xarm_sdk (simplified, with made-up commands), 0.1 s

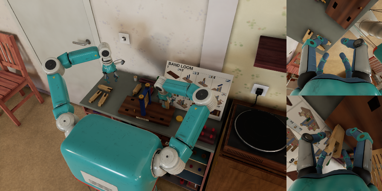R 531 -80 106, 32 -1 -95, -5 100 -3, 59, tips 0 -36 123, 46 0 123, 0 37 123, -35 0 123. L 454 257 254, 0 0 -100, -10 -99 0, 48, tips 0 31 123, 30 0 123, 0 -31 123, -30 0 123. Base. Camera -346 -400 1125, 61 34 -72, 41 -91 -8
right.set_servo_cartesian([530.6, -79.9, 106.0, -178.2, 18.9, -176.7])
right.set_gripper_position(398)
right.move_thumb(0.0, -35.8, 123.1)
right.move_index(45.6, 0.0, 123.2)
right.move_middle(0.0, 36.7, 123.0)
right.move_ring(-35.0, 0.0, 123.4)
left.set_servo_cartesian([453.9, 256.8, 253.5, 179.9, 0.1, -5.9])
left.set_gripper_position(323)
left.move_thumb(0.0, 30.8, 123.2)
left.move_index(30.3, 0.0, 123.0)
left.move_middle(0.0, -30.6, 123.0)
left.move_ring(-30.4, 0.0, 123.0)
base.move(0.0, 0.0, 0.0)

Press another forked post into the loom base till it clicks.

right.set_servo_cartesian([530.8, -79.2, 125.4, -178.2, 18.9, -176.7])
right.set_gripper_position(389)
right.move_thumb(0.0, -36.0, 123.4)
right.move_index(35.6, 0.0, 123.2)
right.move_middle(0.0, 35.8, 122.8)
right.move_ring(-35.8, 0.0, 123.4)
left.set_servo_cartesian([467.3, 274.0, 228.1, 179.9, 0.1, 5.6])
left.set_gripper_position(512)
left.move_thumb(0.0, 44.8, 123.1)
left.move_index(44.8, 0.0, 122.9)
left.move_middle(0.0, -45.1, 122.9)
left.move_ring(-45.0, 0.0, 122.9)
